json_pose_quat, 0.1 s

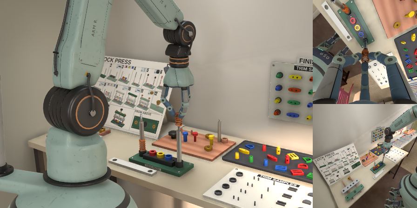R 332 -149 202, 0 3 -100, 20 -98 -3, 17, tips 0 -16 146, 15 9 146, -14 8 146. Base. Camera -826 -505 610, 89 33 -30, 34 -94 -3
{"arm": {"position": [0.332, -0.149, 0.202], "rotation": [0.014, -0.995, -0.103, -0.004], "gripper": 0.017, "thumb": [0.000, -0.016, 0.146], "index": [0.015, 0.009, 0.146], "middle": [-0.014, 0.008, 0.146]}, "base": [0.000, 0.000, 0.000]}

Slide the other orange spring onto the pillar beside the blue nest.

{"arm": {"position": [0.332, -0.149, 0.188], "rotation": [0.013, -0.995, -0.103, -0.004], "gripper": 0.002, "thumb": [0.000, -0.007, 0.143], "index": [0.004, 0.002, 0.140], "middle": [-0.004, 0.002, 0.141]}}
